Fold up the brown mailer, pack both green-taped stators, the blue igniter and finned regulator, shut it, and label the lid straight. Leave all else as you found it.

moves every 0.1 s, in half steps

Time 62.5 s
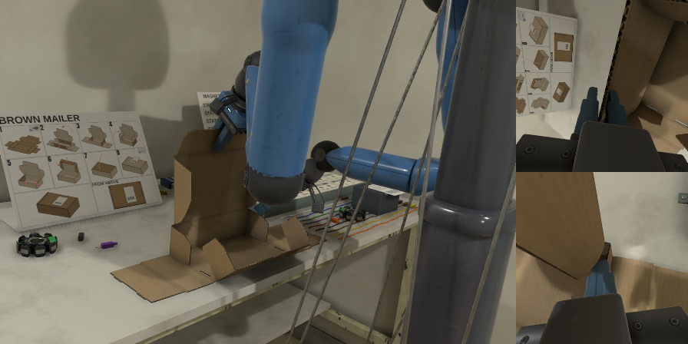C514 R509599546437573526539500592000e610548484 L479557533459582539560557444016e511549442

L495500507500498502492
L497502504500500502490
L497502504502500500490
L495500507502500500485
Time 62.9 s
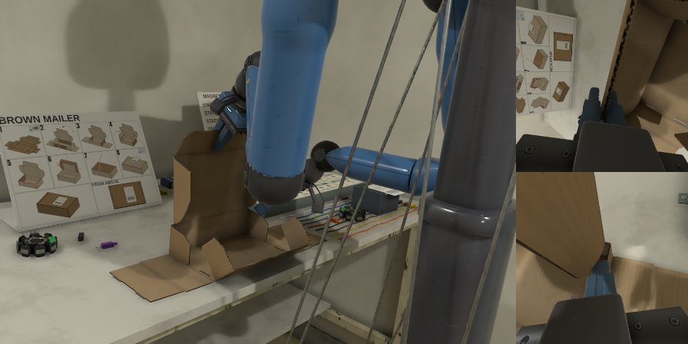C514 R509599546437573526539500592000e610548484 L479557533458582539560557444009e511549443

hold
hold
hold
hold
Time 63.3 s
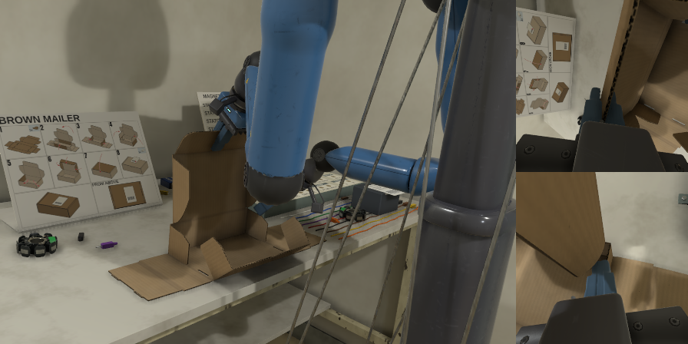C514 R509599546437573526539500592000e610548484 L479557533459583538560556443007e511549443

hold
hold
hold
L484500516506498503500
L458510538509496507500
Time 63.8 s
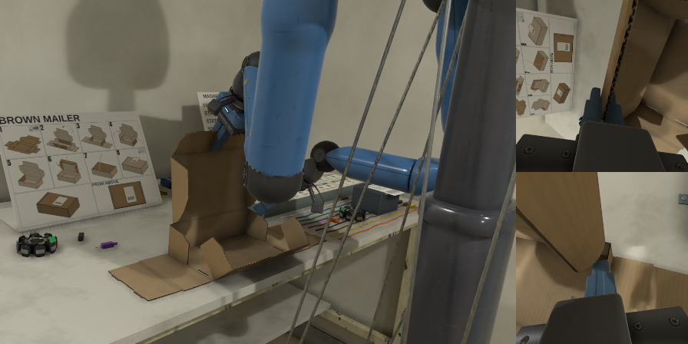C514 R509599546437573527539500592000e610548484 L477558535458582539559557443007e511549443

L441524556509496507500
L435540561507498505500
L437554558507498505500
L442566552
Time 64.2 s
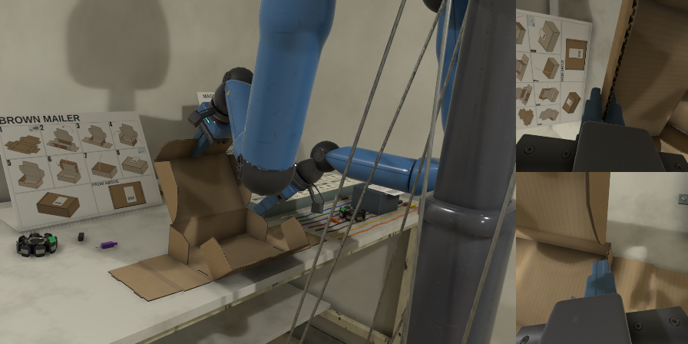C514 R509599546436573526539500592000e610548484 L464566548455578543556562446007e507547449

L451576543504496503500
L458586534
L467592526502498502500
L478592519502500502500
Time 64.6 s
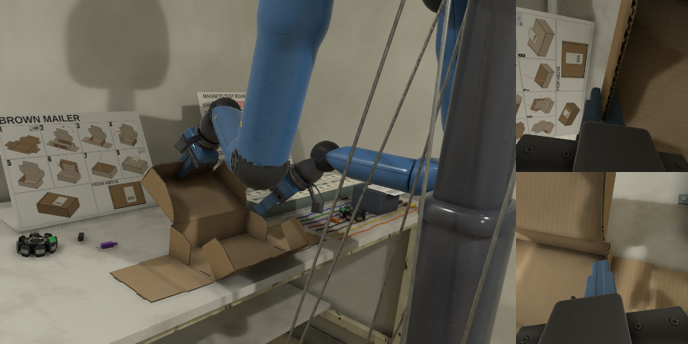C514 R509599547437573526538500592000e610548484 L455583555451575545554566448007e505546453

L487584510502500500500
L497572504
L502536500497502494500
L507478493490502487500
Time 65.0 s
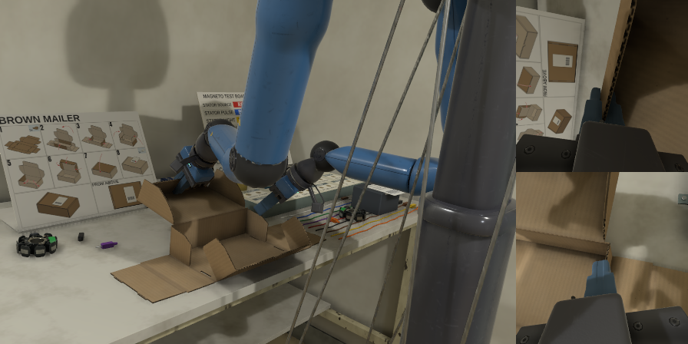C514 R509599547437573526538500592000e610548484 L454592556451575544555566448007e504546454

L515434488488500483500
L522418483488502483500
L527422478488502483500
L533428474488502485500
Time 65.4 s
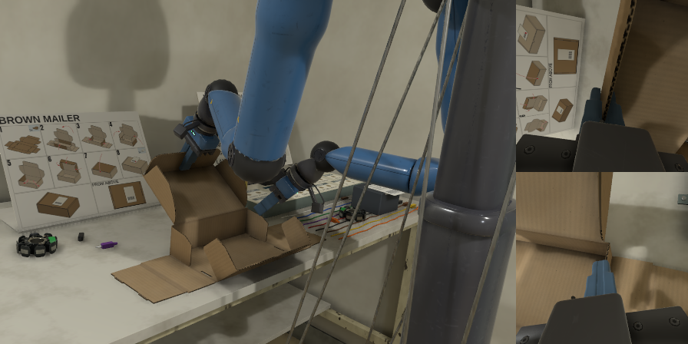C514 R509599547437573527539500592000e610548484 L459574552461585536562553442007e503544457

L529444476491502489500
L515474490
L502494502500500498500
L497500504502500498500
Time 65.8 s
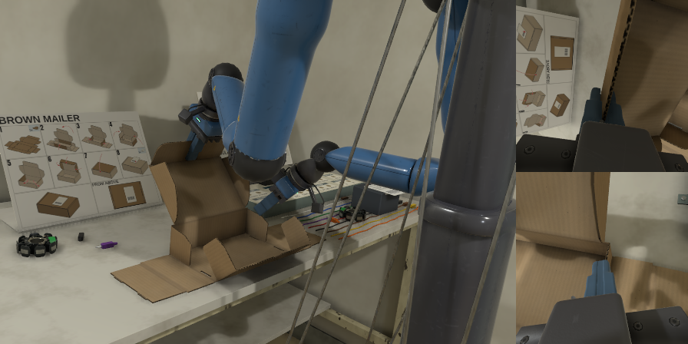C514 R509599547437573527539500592000e610548484 L462568549464587533563549440007e503544458

hold
hold
L502494502498500496540
L504488498495500491540
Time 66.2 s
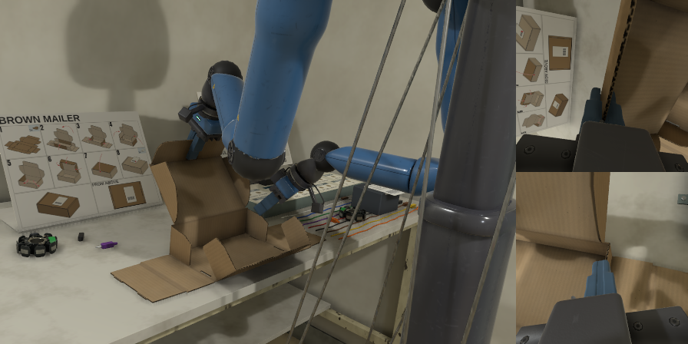C514 R509599547437573527539500592000e610548484 L462567548466589531565546439007e503544459

L502492500495500491540
L498492502495500495540
L507466495502500500540
L520440481507500505531
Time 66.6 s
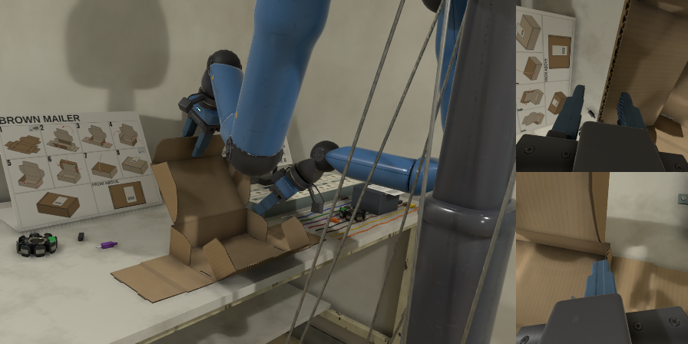C514 R509599547437573527539500592000e610548484 L464561547468590531566544439052e502543461

L531452456507500507500
L534480435
L534510421
L533532413496500499500
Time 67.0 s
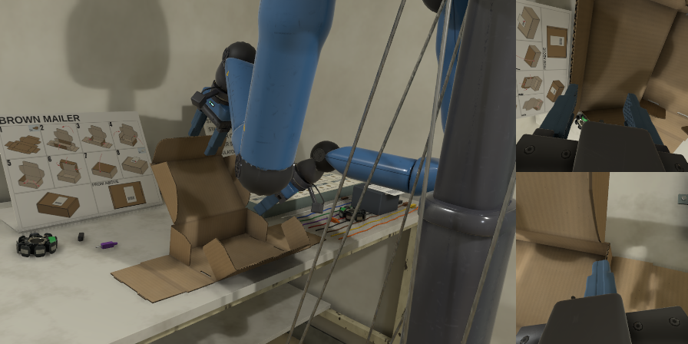C514 R509599547437573527539500592000e610548484 L472558531465588533564548440062e507547449

L535544409495500495500
L537544409495500495500
L535546409491500493500
L531552409486500488500
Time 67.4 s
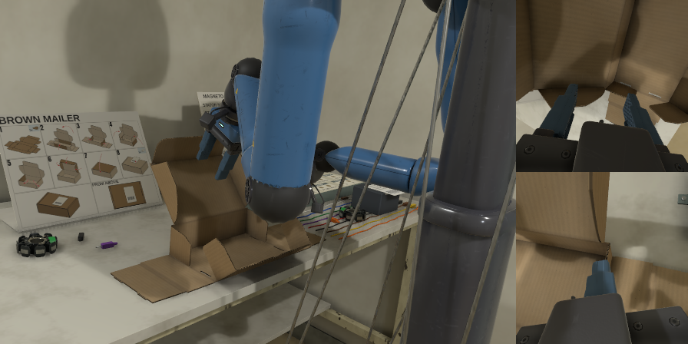C514 R509599547437573527539500592000e610548484 L480567510470591529566542438062e512551428

L527558410482500482500
L525562410477500477500
L523564412472500471500
L520568417470500470500
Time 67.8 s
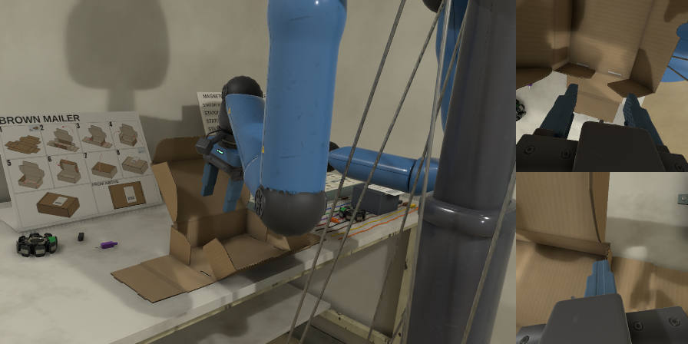C514 R509599547437573527539500592000e610548484 L486581490488599512572517432062e516551414

L516568433475500475500
L510568452481500480500
L505566477
L499558496496500497500
